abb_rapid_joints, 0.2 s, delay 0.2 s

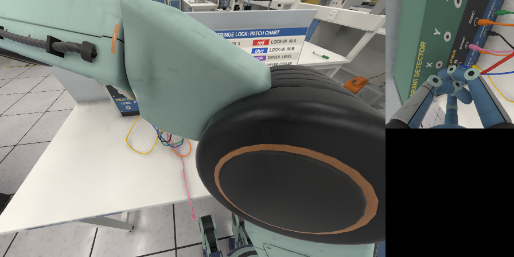R joints -56 18 64 -61 76 -102, 537 350 1072, 74 -22 -63, -61 19 -77, 19, tips 0 28 100, -5 -11 132, -5 10 144. Torso joints 36. Base. Head -9 49. Camera 97 199 1276, 65 -10 -75, -15 -99 0
MoveAbsJ [-56.3,17.7,63.8,-60.7,76.4,-101.8], vmax, fine, tool0;
g_MoveTo 18.8;
Set_thumb [0.0,28.2,100.3];
Set_index [-4.6,-11.3,131.7];
Set_middle [-5.3,10.4,144.0];
Set_torso [36.3];
Set_base [0.0,0.0,0.0];
Set_head [-8.6,48.8];

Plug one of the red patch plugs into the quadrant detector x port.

MoveAbsJ [-61.2,8.6,76.7,-61.8,79.2,-96.0], vmax, fine, tool0;
g_MoveTo 3.5;
Set_index [-8.7,-2.9,133.1];
Set_middle [8.8,0.3,133.0];
Set_base [0.0,0.1,0.0];
Set_head [-8.8,48.8];
